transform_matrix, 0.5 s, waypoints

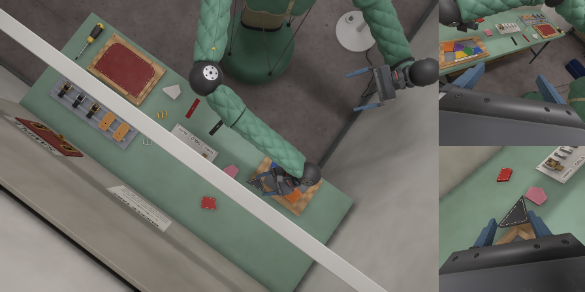R 958 15 98, 32 -67 -67, -90 -43 1, 67. L 589 264 294, 26 -80 -54, -93 -35 7, 110. Base. Camera 908 -179 1259, -8 0 -100, -12 99 1
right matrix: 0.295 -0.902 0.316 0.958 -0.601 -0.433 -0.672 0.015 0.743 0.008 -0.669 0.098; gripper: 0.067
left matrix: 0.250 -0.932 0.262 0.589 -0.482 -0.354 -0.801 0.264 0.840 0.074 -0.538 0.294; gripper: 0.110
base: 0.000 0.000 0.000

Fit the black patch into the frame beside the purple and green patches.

right matrix: 0.208 -0.949 0.238 0.965 -0.631 -0.316 -0.708 0.104 0.747 -0.002 -0.665 0.063; gripper: 0.059
left matrix: 0.249 -0.932 0.262 0.589 -0.483 -0.354 -0.801 0.265 0.840 0.073 -0.538 0.294
